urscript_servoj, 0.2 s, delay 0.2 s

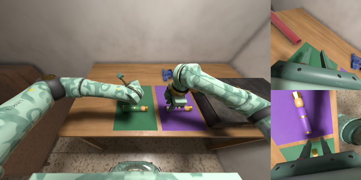R joints 65 42 -60 123 122 -137 33, 409 -180 112, -1 0 -100, -100 0 1, 32. L joints 84 15 -101 104 58 -120 -18, 565 50 114, 81 19 -55, 35 -91 20, 32. Torso joints 277. Base. Head 0 50. Camera 168 0 528, 64 0 -77, 0 -100 0
servoj([1.1351, 0.7400, -1.0527, 2.1467, 2.1377, -2.3836, 0.5721]) # right
rq_move(182) # right
servoj([1.4724, 0.2543, -1.7545, 1.8110, 1.0168, -2.0975, -0.3144]) # left
rq_move(182) # left
set_torso([0.277])
set_base([0.000, 0.000, 0.0000])
set_head([-0.0013, 0.8723])

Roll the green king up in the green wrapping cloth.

servoj([1.1479, 0.7094, -1.0925, 2.1673, 2.1275, -2.3753, 0.6250]) # right
servoj([1.4121, 0.2687, -1.6103, 1.8788, 1.3357, -2.3451, -0.0227]) # left
set_base([0.000, 0.000, 0.0001])
set_head([-0.0036, 0.8723])
